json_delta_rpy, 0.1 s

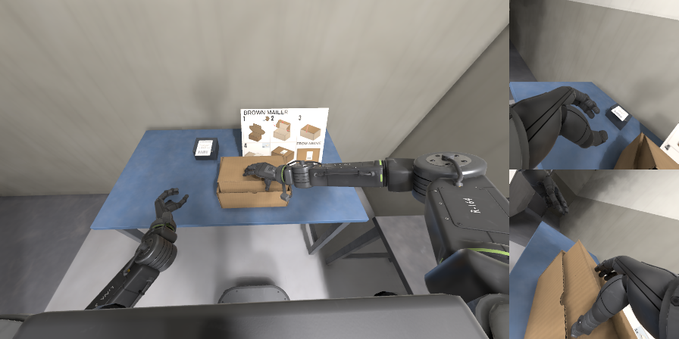R 503 -22 172, 19 34 -92, 46 80 39, 81, tips 12 -12 102, 19 91 103, 3 90 105, -10 90 102, -24 88 85. L 428 236 215, 82 -43 -37, -47 -88 0, 30, tips 13 -18 104, 20 -60 105, 5 -60 105, -8 -33 55, -18 -33 50. Base. Head -2 51. Camera 127 -2 714, 62 -2 -78, -4 -100 0

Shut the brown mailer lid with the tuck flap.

{"right": {"position": {"x": -1.7, "y": 1.0, "z": -2.0}, "rotation": {"roll": -0.1, "pitch": 0.1, "yaw": -2.7}, "grip": 0.88, "thumb": {"thumb_x": 0.2, "thumb_y": 1.0, "thumb_z": 0.9}}}
